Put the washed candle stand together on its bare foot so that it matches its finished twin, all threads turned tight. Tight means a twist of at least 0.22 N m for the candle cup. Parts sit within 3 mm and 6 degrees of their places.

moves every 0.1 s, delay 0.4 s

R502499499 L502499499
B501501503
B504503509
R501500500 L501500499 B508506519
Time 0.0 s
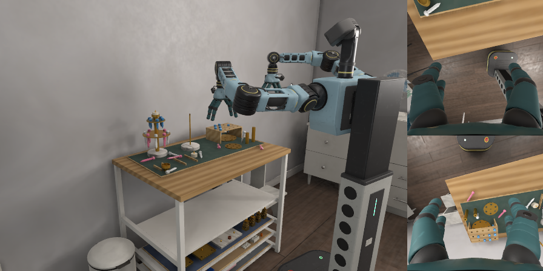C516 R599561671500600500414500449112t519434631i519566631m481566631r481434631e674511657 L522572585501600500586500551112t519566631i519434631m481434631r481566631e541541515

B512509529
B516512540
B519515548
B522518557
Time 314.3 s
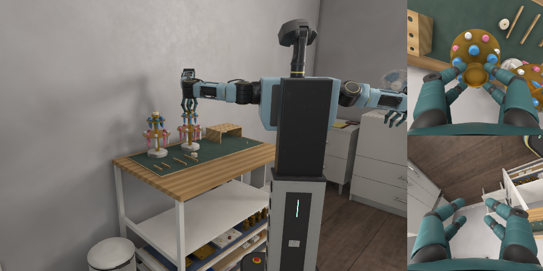C516 R768596648485591539407500463034t518475631i519525631m481525631r481475631e731554565 L478585691500600500426500433027t519522630i519479630m481480630r481521630e485542615

L500500498500576501500
L500500498500576501500e501498501
L500499498499576501500t500490497i501519493m501516494r501482493
L500499498499576501500t500497499i500506498m500505498r500494498
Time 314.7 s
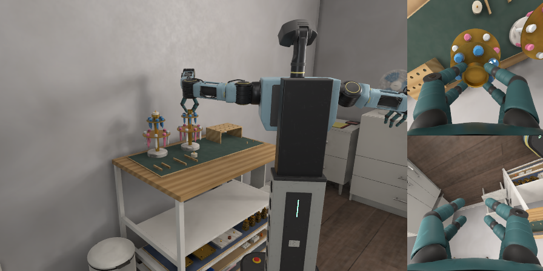C516 R768596648485591539407500463034t518475631i519525631m481525631r481475631e731554565 L478585691500600500400500508027t519522630i519479630m481480630r481521630e485542615

L500499498500573500500t500501500i500499500m500499500r500501500
L499500498500554500500t500503500i500497500m500497500r500503500
Lt500504500i500495500m500495500r500504500
Lt499508500i500491500m500489500r500509500
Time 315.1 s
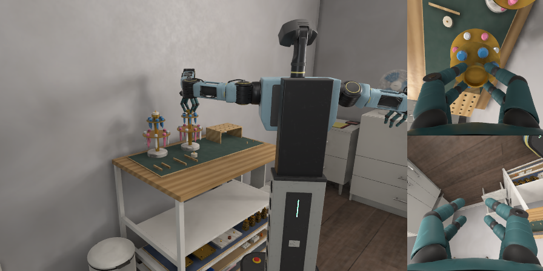C516 R768596648485591539407500463034t518475631i519525631m481525631r481475631e731554565 L478585691500600500430500571027t519523630i519479630m481480630r481522630e485542615

Lt499509501i500491501m500488501r500509501
Lt499505501i500494501m500493501r500506501
L500499499t500501501
hold
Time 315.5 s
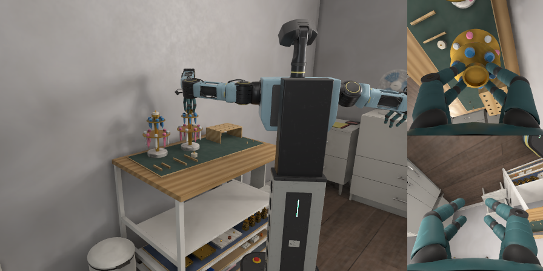C516 R768596648485591539407500463034t518475631i519525631m481525631r481475631e731554565 L478585690500600500470500595041t519529630i519472630m481472630r481528630e485542615

L500499500
L499500500500497500500r500499500
L499500500500478500500
L499500499500456500500
L500500499500438500500
L500500499501429500500e501498501
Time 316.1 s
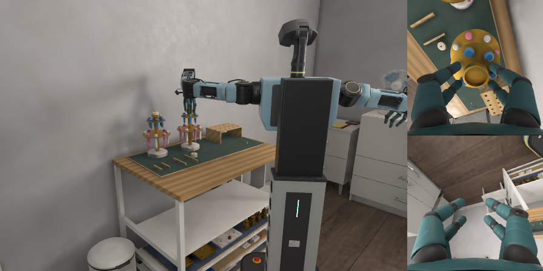C516 R768596648485591539407500463034t518475631i519525631m481525631r481475631e731554565 L478585690500600500470500595048t519532631i519468631m481467631r481533631e485542615

L500500499501426500500
L499499499501425500500
L499499499500425500500
L499499499500425500500
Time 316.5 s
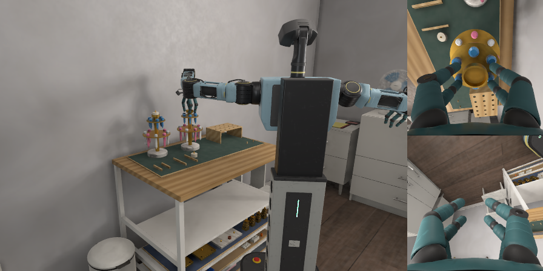C516 R768596648485591539407500463034t518475631i519525631m481525631r481475631e731554565 L478585691500600500432500573048t519532631i519468631m481467631r481532631e485542615

L500500499500425500500
L500500499501425500500e501497500
L500500499501425500500
L500499499501425500500
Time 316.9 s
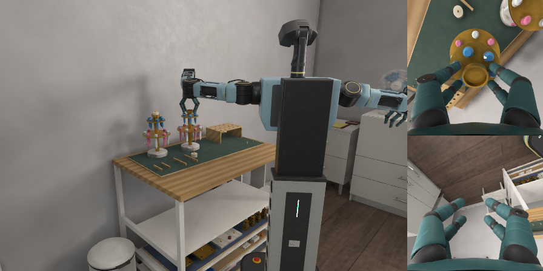C516 R768596648485591539407500463034t518475631i519525631m481525631r481475631e731554565 L478585691499600500400499492048t519532631i519468631m481467631r481532631e485542615

L500499499501425499500
L500500499501424499500
L499500499501424499500
L499500498500424500500
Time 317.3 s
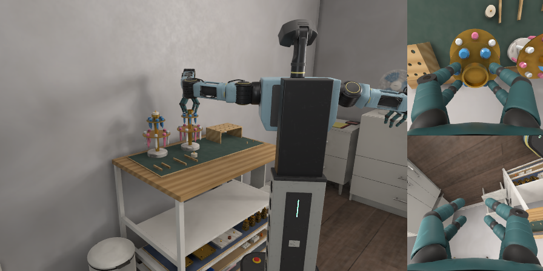C516 R768596648485591539407500463034t518475631i519525631m481525631r481475631e731554565 L478585691499600500437499423048t519532631i519468631m481467631r481532631e485542615

L499500498500425500500
L500499499500425500500
L500499499501425500500e501497500
L500499499501425500500
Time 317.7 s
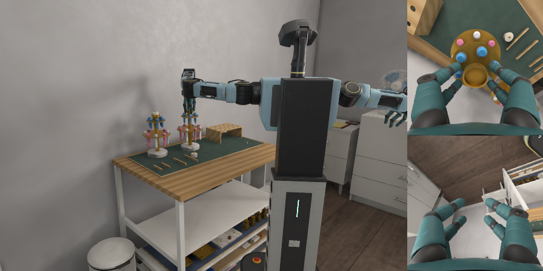C516 R768597648485591539407500463034t518475631i519525631m481525631r481475631e731554565 L478585691500600500502500400048t519532631i519468631m481467631r481532631e485542615

L500500499501425500500
L499500498501425500500
L499500499501425500500
L499499499500425500500
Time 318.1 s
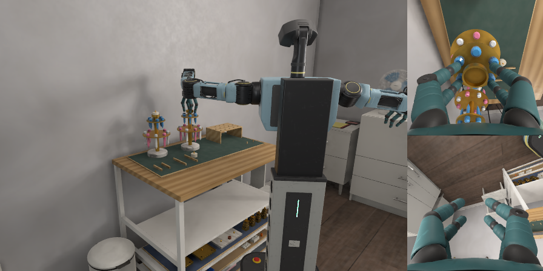C516 R768597648485591539407500463034t518475631i519525631m481525631r481475631e731554565 L478585691500600500574500433048t519532631i519468631m481467631r481532631e485542615

L500500499500425500500
L500500499500425500500t500494500i500506500m500506500r500494500
L500500499501425500500t500498499i500504499m500504499r500496499
L500499499501428500500t500490498i500516497m500516497r500484497e501497500
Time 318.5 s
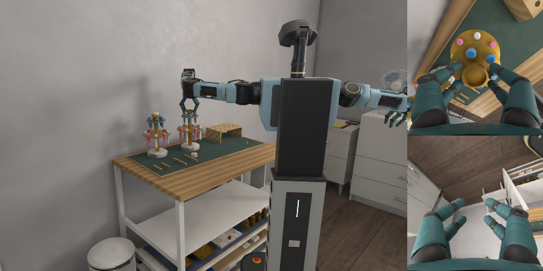C516 R768596648485591539407500463034t518475631i519525631m481525631r481475631e731554565 L478585691500600500599500516048t519532631i519468631m481467631r481532631e485542615

L500499498500447500500t500495500i500505500m500505500r500495500
L500499498500469500500i500504501m500504501r500496501
Lt500501501i500499501m500499501r500500501
Lt500492498i500515496m500515496r500484495
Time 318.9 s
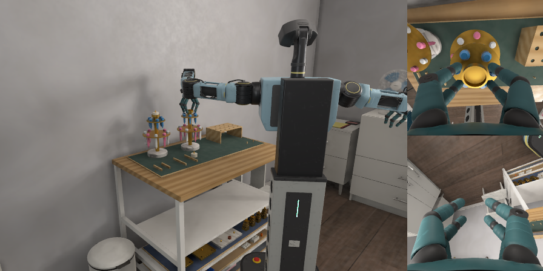C516 R768596648485591539407500463034t518475631i519525631m481525631r481475631e731554565 L478585691500600500565500576041t519529631i519472631m481471631r481528631e485543615

Lt500482494i500528488m500528489r500472488
Lt500479492i500533484m500532485r500468484
L499500499500503500500t500484494i500527488m500526489r500473488
L499499499500522500500t499487495i500524490m500522490r500476490
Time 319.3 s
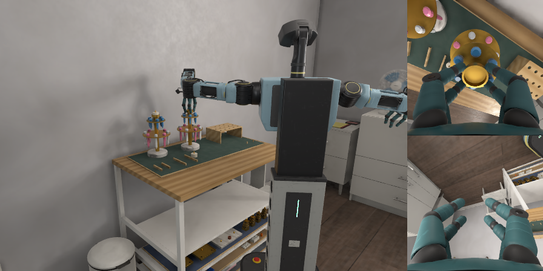C516 R768597648485591539407500463034t518475631i519525631m481525631r481475631e731554565 L478585691500600500533500594032t519525631i519476631m481475631r481524631e485542615

L500499499500544500500t499489496i500522491m500521492r500478491
L500499499500562500500i500521492m500519493r500479492
L500499499500571500500t499490497i500520492r500480492
L500500499500574500500i500519493m500518493
